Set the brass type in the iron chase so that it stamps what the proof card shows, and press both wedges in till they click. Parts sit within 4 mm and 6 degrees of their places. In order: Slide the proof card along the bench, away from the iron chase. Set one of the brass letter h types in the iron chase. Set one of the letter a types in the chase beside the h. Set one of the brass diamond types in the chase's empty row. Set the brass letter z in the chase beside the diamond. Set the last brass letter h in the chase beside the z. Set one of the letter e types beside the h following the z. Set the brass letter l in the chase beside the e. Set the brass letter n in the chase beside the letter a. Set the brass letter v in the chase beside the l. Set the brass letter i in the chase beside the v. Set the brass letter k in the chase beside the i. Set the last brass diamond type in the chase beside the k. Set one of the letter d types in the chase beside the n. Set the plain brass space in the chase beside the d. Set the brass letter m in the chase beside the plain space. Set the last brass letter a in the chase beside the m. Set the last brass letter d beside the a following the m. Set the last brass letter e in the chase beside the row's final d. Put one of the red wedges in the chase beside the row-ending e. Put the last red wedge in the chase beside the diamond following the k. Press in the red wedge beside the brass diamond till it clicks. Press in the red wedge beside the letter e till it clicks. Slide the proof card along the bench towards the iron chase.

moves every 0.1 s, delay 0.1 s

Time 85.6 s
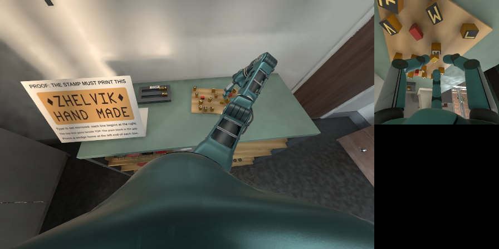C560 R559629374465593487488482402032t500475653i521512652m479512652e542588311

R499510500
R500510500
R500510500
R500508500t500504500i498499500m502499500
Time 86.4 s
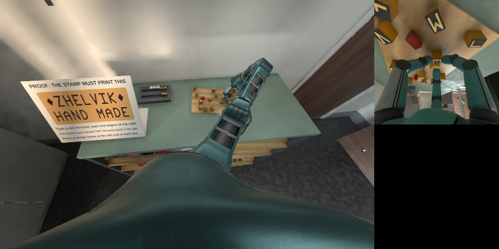C560 R559635374465593486488481403025t500480653i519511653m482510652e541590311

Rt500507497i492495496m506496497
Rt500511495i487493493m510494494
Rt500511495m510494495
Rt500512495i486492493m508495496
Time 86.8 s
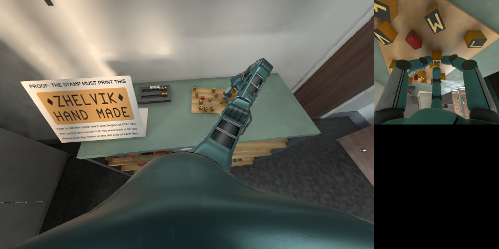C560 R559635374465593486488481403017t500481653i517510652m490506649e541590311

hold
R500497500m502499499
R500492500t500511495
R500484500t500510495i488493494m498501501
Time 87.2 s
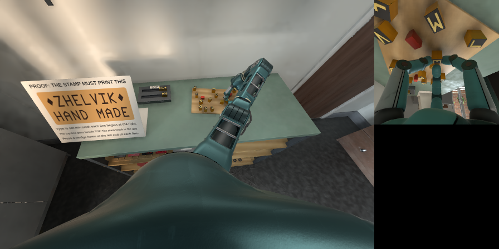C560 R559635374465593486488481403013t500482653i517510652m495503646e541590311

R499478500501499499500t500509496
R496476502502493497500i489494495m497502502
R492480505502486495500
R487487509504478492500m499501501
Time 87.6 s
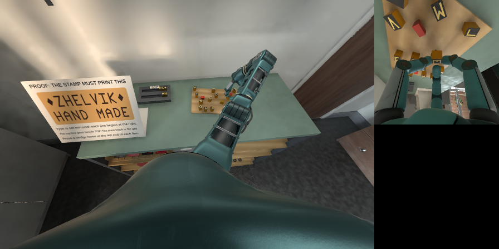C560 R558626375469594486494483402014t500482652i517510652m493504647e541588312

R483494512506473490500
R482497514507469489500
R482499515507468490500
R482499515508468490500
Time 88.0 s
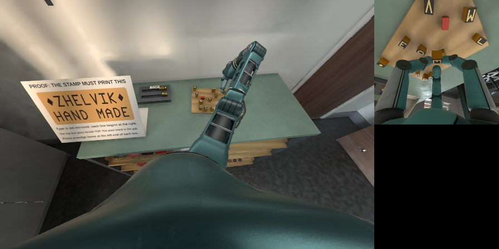C560 R552624380489598485532489406015t500482652i517510652m492504648e536586316

R482500515508468490500
R481500516508468490500
R480500517508468490500
R480501516508468490500i489494495
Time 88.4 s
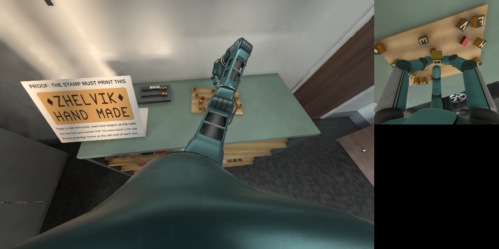C560 R545624387509600496570491429015t500482652i517510652m492504648e529587319

R481501516508468490500
R480501516508468490500
R479501516508468490500
R479502516508468491500
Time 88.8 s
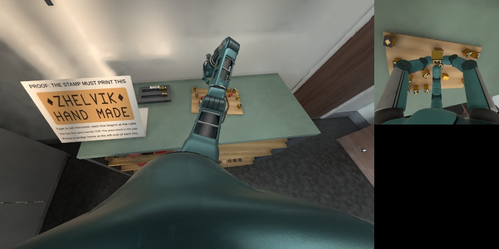C560 R537625395521597515593485467015t500482652i517510652m492504648e522588321

R478501516508468491500
R478501516509468491500
R477501515509467491500
R477501514509467491500
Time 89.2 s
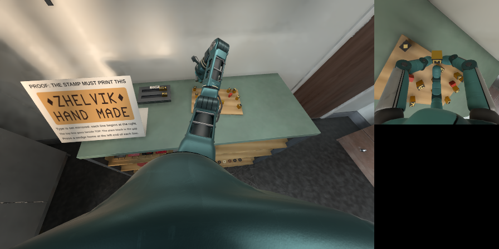C560 R528625402522590537596473510015t500482652i517510652m492504648e517589322

R476501513510468491500
R476501513510468491500
R475500512510468492500
R475499511510468492500
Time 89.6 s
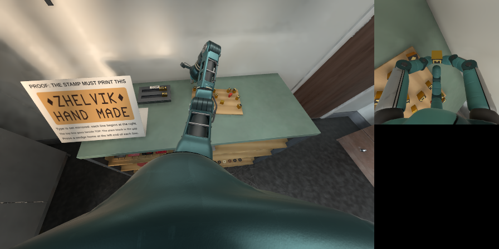C560 R517625408511581557577457547015t500482652i517510652m492504648e513591322

R475500509510468491500
R475499507510468491500
R474499505511468491500
R474498503511468491500
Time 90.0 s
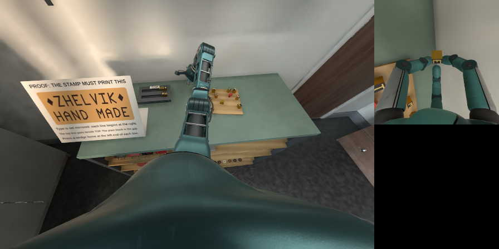C560 R506625412491572569544441568015t500482652i517510652m492504648e510592322

R475498502510468490500
R475497501510468490500
R474497499511468490500
R474497498511469490500
